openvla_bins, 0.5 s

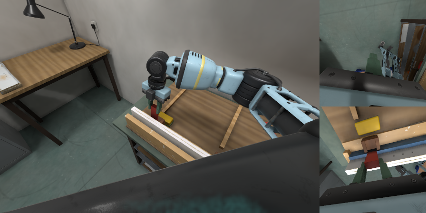R -24 9 577, -9 75 66, 79 45 -40, 34. L -530 184 285, 6 73 68, 85 -40 35, 0. Base. Head -14 49. Camera 1427, 0 -66 -75

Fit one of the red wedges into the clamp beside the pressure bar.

125 137 133 146 139 119 72 128 128 128 128 128 128 0 128 128 128 128 128
